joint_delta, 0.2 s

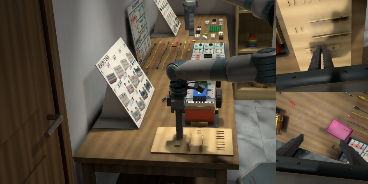R joints 109 63 -86 117 107 -104 -127, 489 -353 266, 0 0 -100, 6 -100 0, 124. L joints 90 55 -101 98 88 -79 33, 609 373 30, 0 0 -100, 17 99 0, 8. Torso joints 608. Base. Camera 718 1789 760, 3 -93 -36, -100 -1 -6

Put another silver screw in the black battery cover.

R501501498501500501500500 L535502500518521475512492 B500500500
